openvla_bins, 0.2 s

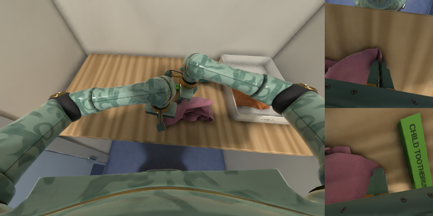R 83 -41 569, -15 49 86, 9 -86 50, 0. L -4 45 517, 1 46 89, -98 -18 11, 4. Base. Camera 488, 0 -50 -86

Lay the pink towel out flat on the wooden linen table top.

129 119 133 127 132 125 5 128 128 128 128 128 128 7 128 128 128
